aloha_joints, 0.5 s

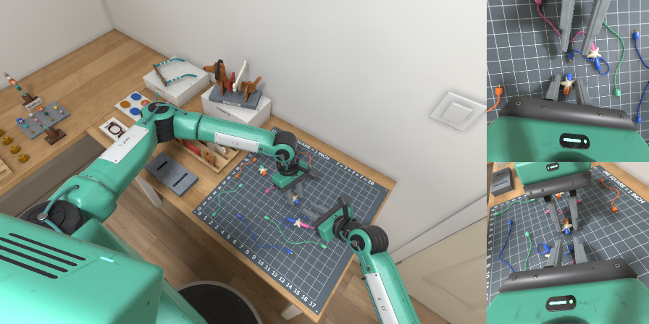R joints 40 42 -53 108 -97 50 -32, 565 -66 850, 20 79 -57, 97 -25 0, 23. L joints 75 26 -88 91 -88 67 -44, 582 -2 828, -10 -40 -91, -97 26 0, 30. Torso joints 590. Base. Camera 183 -135 1637, 41 37 -83, 63 -77 -3
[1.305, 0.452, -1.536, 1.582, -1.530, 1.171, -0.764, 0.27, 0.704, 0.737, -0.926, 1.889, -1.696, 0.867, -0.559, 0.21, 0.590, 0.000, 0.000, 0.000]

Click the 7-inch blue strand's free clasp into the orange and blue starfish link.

[1.305, 0.452, -1.536, 1.581, -1.530, 1.171, -0.764, 0.00, 0.650, 0.725, -0.944, 1.888, -1.823, 0.790, -0.473, 0.21, 0.591, 0.000, 0.000, 0.000]
